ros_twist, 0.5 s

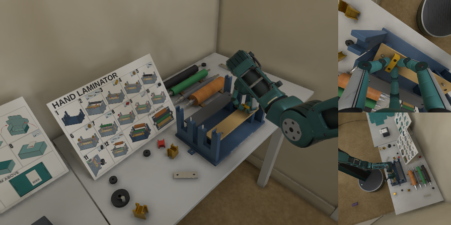R 554 147 103, 5 -4 -100, -73 68 -7, 16, tips 0 -21 153, 13 7 151, -12 7 152. Base. Camera -144 334 695, 74 11 -66, 9 -99 -7

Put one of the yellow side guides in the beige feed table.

twist: {linear: {x: 0.000, y: 0.000, z: 0.000}, angular: {x: 0.00, y: 0.00, z: 0.00}}
gripper: {position: 0.036}
thumb: {thumb_x: 0.000, thumb_y: -0.015, thumb_z: -0.001}
index: {index_x: 0.017, index_y: 0.011, index_z: 0.002}
middle: {middle_x: -0.018, middle_y: 0.010, middle_z: 0.000}
cmd_vel: {linear: {x: 0.000, y: 0.000}, angular: {z: 0.000}}
